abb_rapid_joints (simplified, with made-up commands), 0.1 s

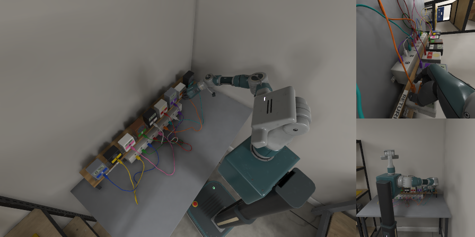R joints 77 43 -108 60 -15 39 27, 684 -188 122, 67 19 -71, -27 96 1, 16, tips 15 25 125, 15 69 125, 6 44 72, -10 40 65, -22 39 59. Torso joints 812. Base. Camera 30 368 1119, 44 -33 -83, -60 -80 0
MoveAbsJ [76.6,43.1,-108.4,59.8,-15.2,39.2,27.1], v10, fine, tool0;
g_MoveTo 15.9;
Set_thumb [15.1,25.5,124.9];
Set_index [15.2,69.1,125.3];
Set_middle [6.2,43.6,71.5];
Set_ring [-9.7,40.5,65.0];
Set_little [-21.8,39.5,58.5];
Set_torso [812.2];
Set_base [0.0,0.0,0.0];

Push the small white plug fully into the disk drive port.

MoveAbsJ [77.5,44.1,-108.9,62.0,-15.6,38.3,27.9], v100, fine, tool0;
g_MoveTo 15.7;
Set_thumb [15.4,25.1,124.4];
Set_index [14.9,69.5,125.3];
Set_middle [5.7,43.5,72.6];
Set_ring [-9.7,40.4,65.9];
Set_little [-21.5,39.6,59.4];
